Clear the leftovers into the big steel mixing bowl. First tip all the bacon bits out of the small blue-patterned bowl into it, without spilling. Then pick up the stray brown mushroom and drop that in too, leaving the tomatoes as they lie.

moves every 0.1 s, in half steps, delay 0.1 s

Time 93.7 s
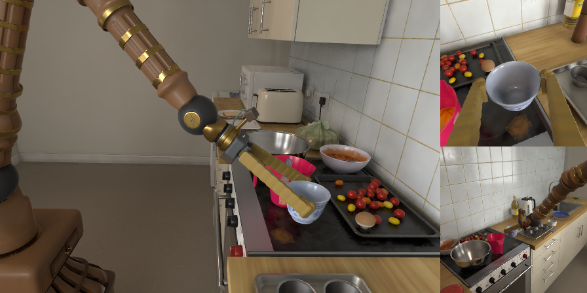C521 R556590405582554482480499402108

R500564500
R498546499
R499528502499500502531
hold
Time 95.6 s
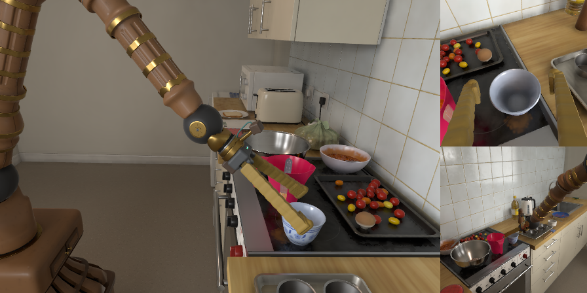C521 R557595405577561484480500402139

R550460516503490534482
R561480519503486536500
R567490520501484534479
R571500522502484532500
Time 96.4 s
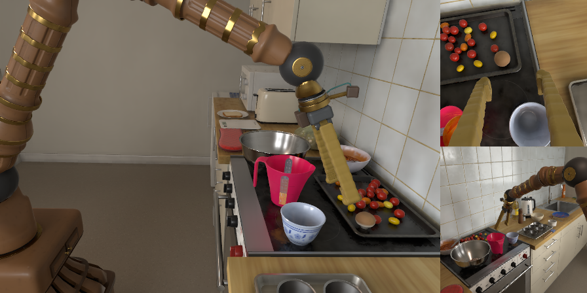C521 R582586413541591497501496400089

R567508520504480524489
R553506517503484518500
R540508511501488513500
R523502506
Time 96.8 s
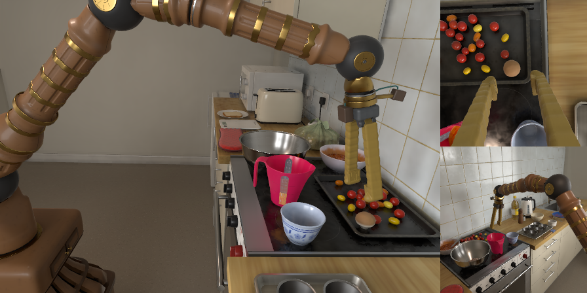C521 R596587417523597503515499401070

hold
hold
hold
R504522501502500501496
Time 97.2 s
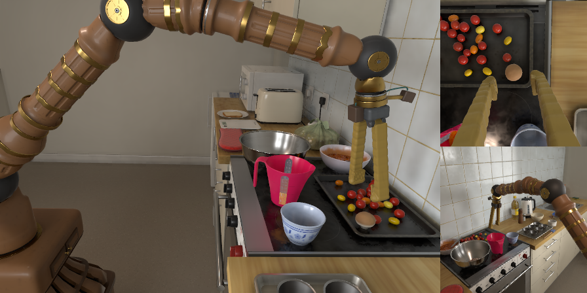C521 R599588418520598503518499402070

R508548502502502501491
R510568503500502500500
R512568503498502499490
R512570501
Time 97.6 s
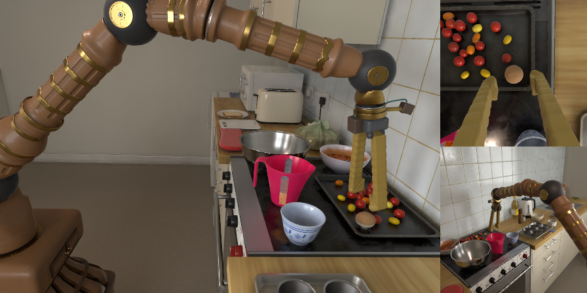C521 R600596419520598504517500401065

R512562503
R510546503
R508534502
R504518499
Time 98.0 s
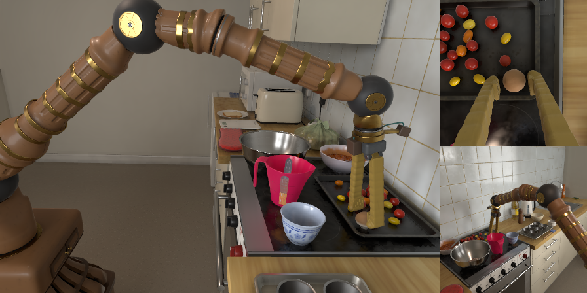C521 R602610419520598503517500401059

hold
hold
R498498499500500500481
hold
R500500500
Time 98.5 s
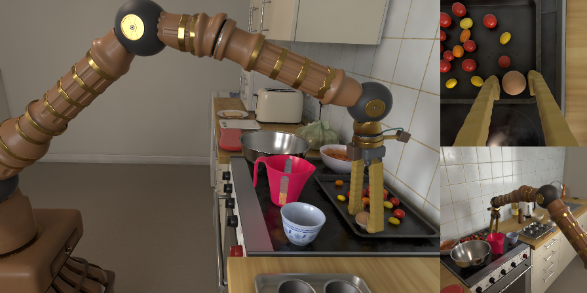C521 R603612419520598503517500401059

hold
hold
hold
hold
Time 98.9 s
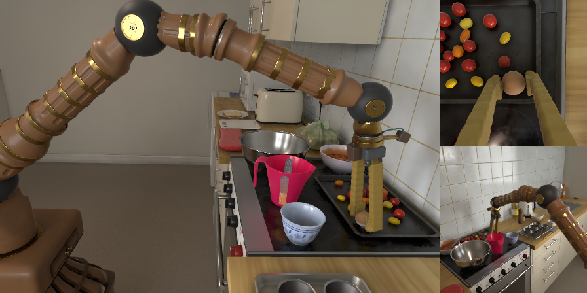C521 R603612419520598503517500401047

hold
hold
hold
R497478503
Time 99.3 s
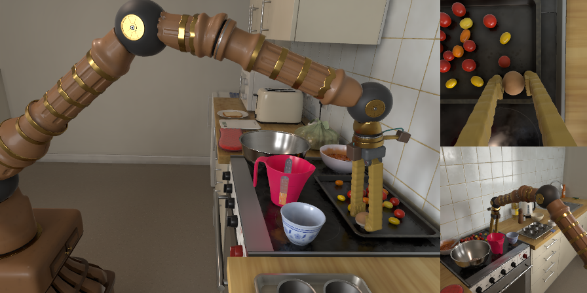C521 R603612419520598503517500401044

R496458507
R495436509
R495430511
R492420512
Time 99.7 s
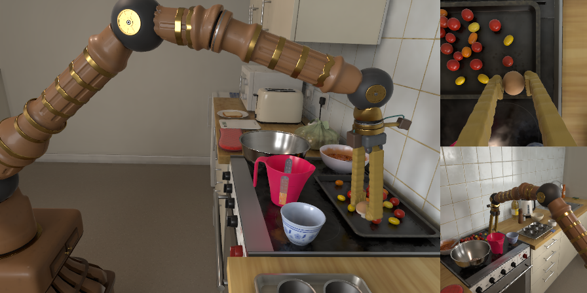C521 R602602421520598503517499401044

R492422512
R493430511
R493448509502500501500
R496470505
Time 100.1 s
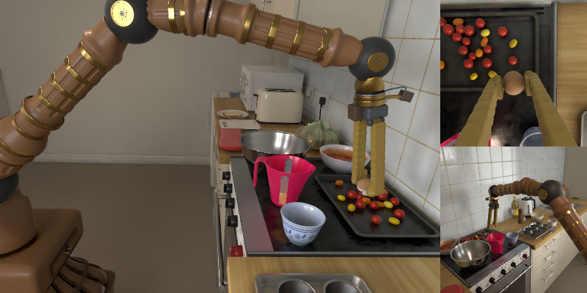C521 R600587423520598503517500401044

R499488502
hold
hold
R493478511
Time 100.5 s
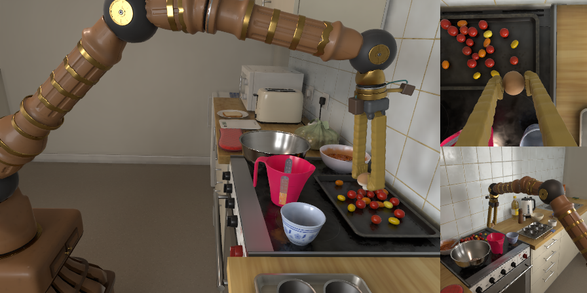C521 R600584424520598504517500401044

R485456525500498500500
R475442545
R464446563
R456452577
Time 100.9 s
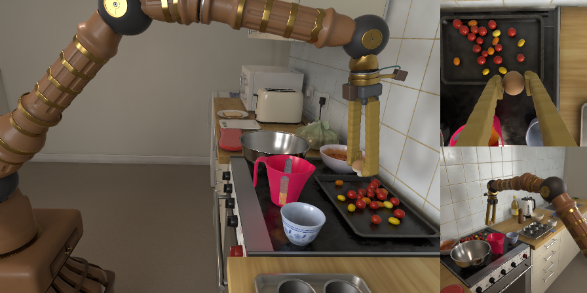C521 R596576431521598504518500402044

R452466584
R448482591
R446492591501502502500
R445496593
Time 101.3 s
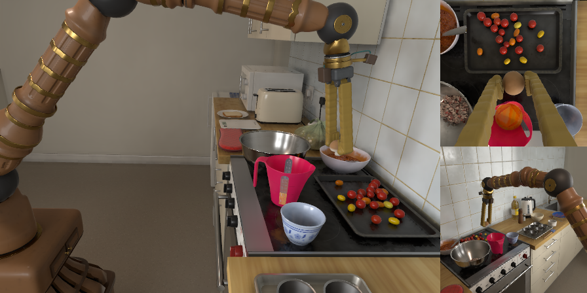C521 R586569449521598503517500401044

R447496593502502501500
R448496591
R445496593501502502500
R445498593
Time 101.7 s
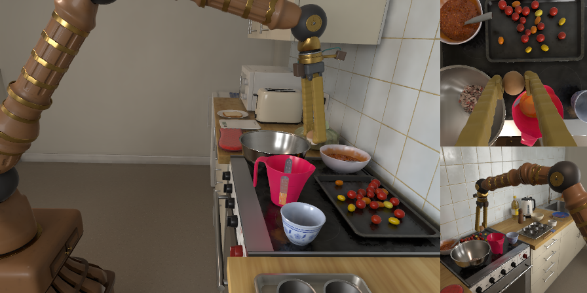C521 R574569469521598503515500401044

R448498591
R448504591
R448514590
R455538581
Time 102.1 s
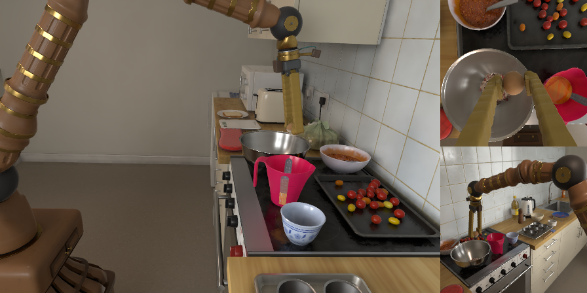C521 R563570489521598502515499401044

R461562566
R472586548502498501500
R481594532
R488596520
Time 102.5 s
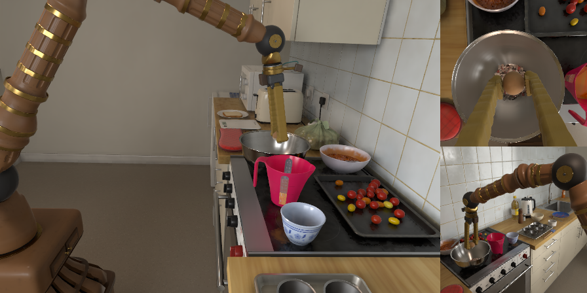C521 R555584501521598503515500401044

R492590512500498500500
R493574509
R496552505
R499526504
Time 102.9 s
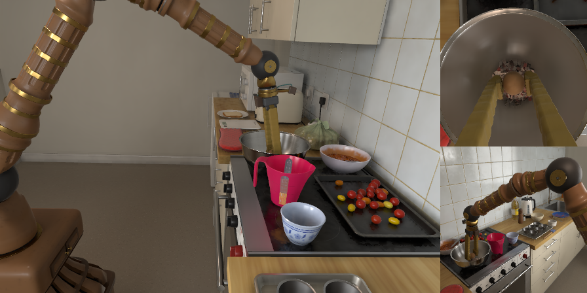C521 R554602504520598503516500401044

R498508501
hold
R500498500
hold
hold
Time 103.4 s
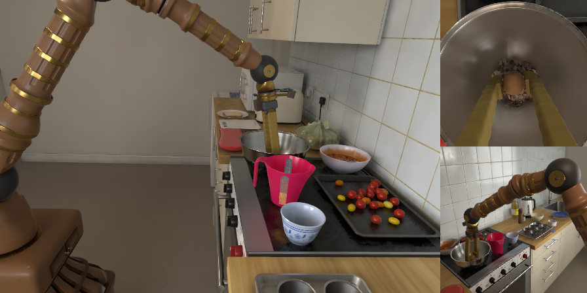C521 R554604504520598503516500401044

R500500500500500500524
hold
hold
hold
hold
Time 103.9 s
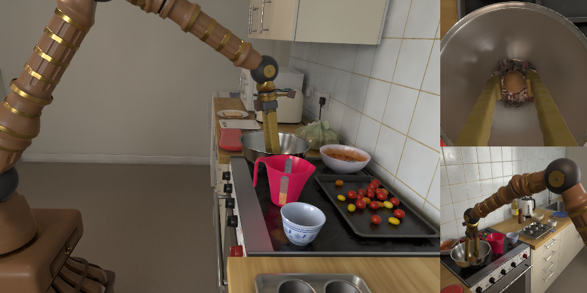C521 R554605504520598503516500401053

hold
hold
hold
R498488499500500500506
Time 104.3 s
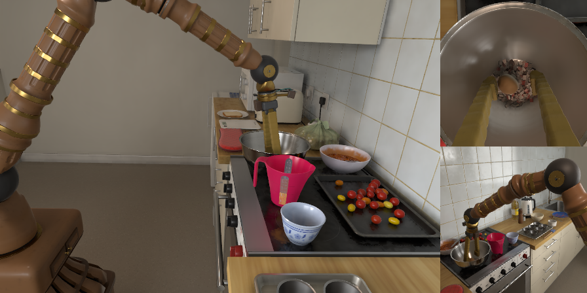C521 R554605504520598503516500401068

R492468498
R488444497500500500515
R484426498
R482416497500500500526
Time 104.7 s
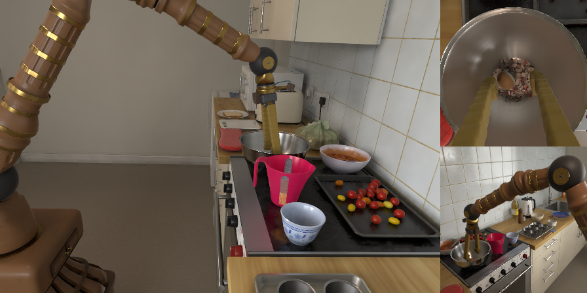C521 R552596504521598503516500401069

R482408497
R482410497500500500525
R482412497
R484422498499500502513
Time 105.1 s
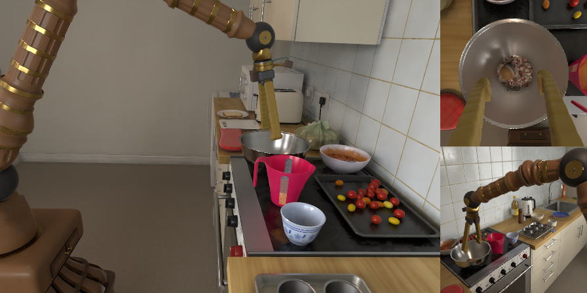C521 R548577503521598503516500401101

R486436498
R490458499
hold
R500496500
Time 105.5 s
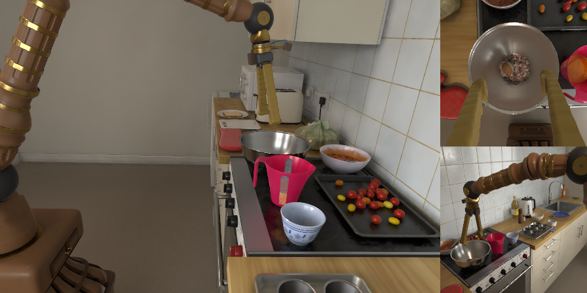C521 R545565503521598503516500401110

hold
hold
hold
hold
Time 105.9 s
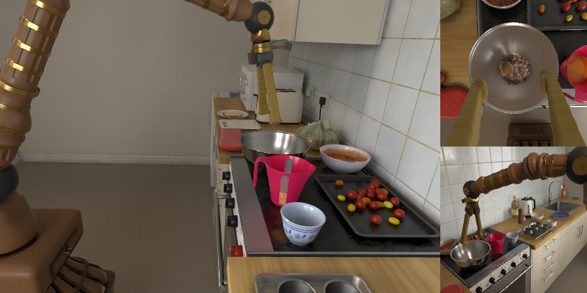C521 R545565503520598503516500401110

hold
hold
hold
hold
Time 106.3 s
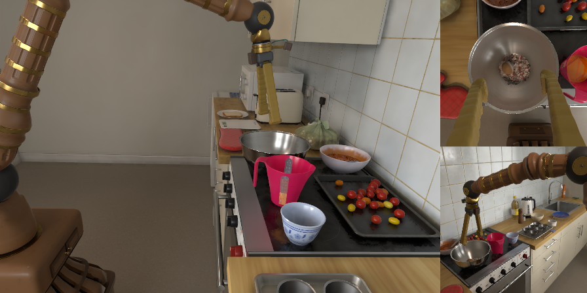C521 R545565503520598503516500401110

hold
hold
hold
hold
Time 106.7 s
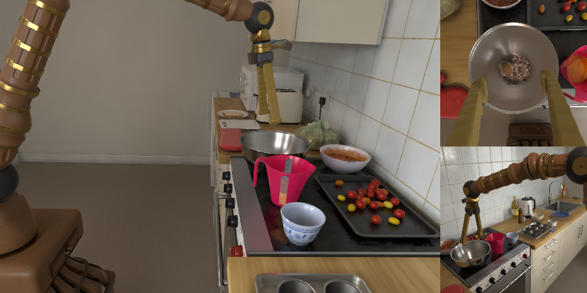C521 R545565503520598503516500401110

hold
hold
hold
hold
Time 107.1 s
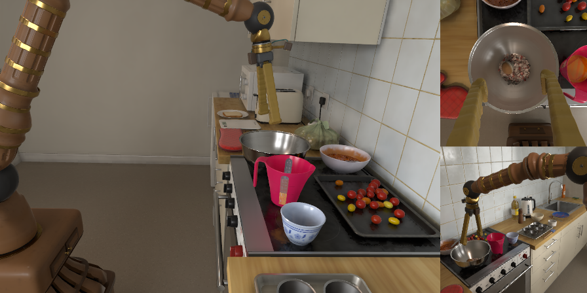C521 R545565503520598503516500401110

done
